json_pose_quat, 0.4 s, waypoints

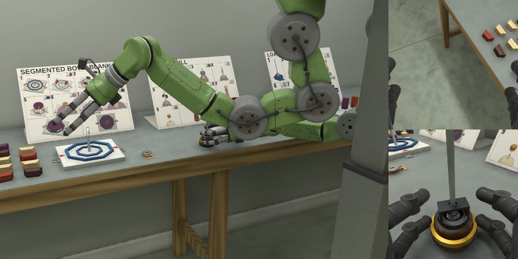R 602 64 31, 71 65 -28, 67 -74 0, 52, tips 18 -34 147, 18 34 146, -18 35 147, -18 -35 147. L 406 636 255, 43 61 -67, 82 -58 0, 126, tips 18 74 147, 18 -74 147, -18 -74 147, -18 74 147. Base. Camera -634 949 603, 78 -52 -34, -55 -83 2
{"right": {"position": [0.602, 0.064, 0.031], "rotation": [0.218, -0.745, -0.287, -0.561], "gripper": 0.052, "thumb": [0.018, -0.034, 0.147], "index": [0.018, 0.034, 0.146], "middle": [-0.018, 0.035, 0.147], "ring": [-0.018, -0.035, 0.147]}, "left": {"position": [0.406, 0.636, 0.255], "rotation": [0.189, -0.811, -0.420, -0.361], "gripper": 0.126, "thumb": [0.018, 0.074, 0.147], "index": [0.018, -0.074, 0.147], "middle": [-0.018, -0.074, 0.147], "ring": [-0.018, 0.074, 0.147]}, "base": [0.000, 0.000, 0.000]}

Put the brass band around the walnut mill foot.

{"right": {"position": [0.602, 0.064, 0.030], "gripper": 0.070, "thumb": [0.018, -0.043, 0.147], "index": [0.018, 0.043, 0.146], "middle": [-0.018, 0.032, 0.146], "ring": [-0.018, -0.032, 0.146]}, "base": [0.001, 0.000, 0.000]}
